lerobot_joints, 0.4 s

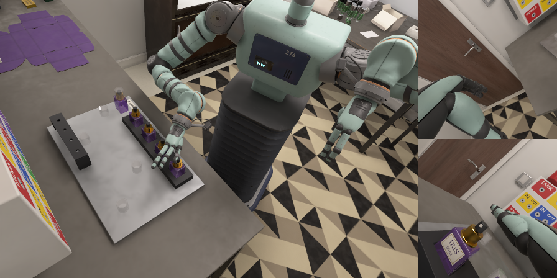R joints 30 42 -41 124 16 -82 84, 511 -143 76, 47 4 -88, 88 8 47, 25, tips 46 87 63, 22 120 81, 4 129 86. L joints 99 90 -53 132 123 -106 101, 414 228 355, 0 0 -100, -100 0 0, 81, tips 13 10 103, 18 -89 104, 3 -90 105. Torso joints 228. Base. Camera 905 119 784, -60 -22 -77, -49 86 14
{"right_j1.pos": 30.0, "right_j2.pos": 41.6, "right_j3.pos": -40.7, "right_j4.pos": 124.0, "right_j5.pos": 15.6, "right_j6.pos": -81.7, "right_j7.pos": 84.1, "right_grip.pos": 31, "right_thumb_x.pos": 46.2, "right_thumb_y.pos": 86.8, "right_thumb_z.pos": 62.9, "right_index_x.pos": 22.4, "right_index_y.pos": 120.2, "right_index_z.pos": 81.3, "right_middle_x.pos": 3.6, "right_middle_y.pos": 128.9, "right_middle_z.pos": 85.7, "left_j1.pos": 98.7, "left_j2.pos": 90.3, "left_j3.pos": -52.7, "left_j4.pos": 131.6, "left_j5.pos": 123.0, "left_j6.pos": -105.7, "left_j7.pos": 100.7, "left_grip.pos": 100, "left_thumb_x.pos": 12.7, "left_thumb_y.pos": 10.3, "left_thumb_z.pos": 103.3, "left_index_x.pos": 17.8, "left_index_y.pos": -89.1, "left_index_z.pos": 104.2, "left_middle_x.pos": 3.4, "left_middle_y.pos": -89.6, "left_middle_z.pos": 105.2, "t1.pos": 228.4, "forward.pos": 0.0, "left.pos": 0.0, "turn_left.pos": 0.0}

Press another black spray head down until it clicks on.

{"right_j1.pos": 24.1, "right_j2.pos": 46.7, "right_j3.pos": -37.9, "right_j4.pos": 127.2, "right_j5.pos": 13.8, "right_j6.pos": -80.9, "right_j7.pos": 86.7, "right_grip.pos": 32, "right_thumb_x.pos": 46.3, "right_thumb_y.pos": 86.8, "right_thumb_z.pos": 62.9, "right_index_x.pos": 22.4, "right_index_y.pos": 120.3, "right_index_z.pos": 81.3, "right_middle_x.pos": 3.9, "right_middle_y.pos": 128.5, "right_middle_z.pos": 85.2, "left_j1.pos": 98.5, "left_j2.pos": 90.2, "left_j3.pos": -52.7, "left_j4.pos": 131.5, "left_j5.pos": 122.8, "left_j6.pos": -105.7, "left_j7.pos": 100.6, "left_grip.pos": 100, "left_thumb_x.pos": 12.7, "left_thumb_y.pos": 10.3, "left_thumb_z.pos": 103.3, "left_index_x.pos": 17.8, "left_index_y.pos": -89.1, "left_index_z.pos": 104.2, "left_middle_x.pos": 3.4, "left_middle_y.pos": -89.6, "left_middle_z.pos": 105.2, "t1.pos": 228.5, "forward.pos": 0.2, "left.pos": 0.1, "turn_left.pos": 0.0}
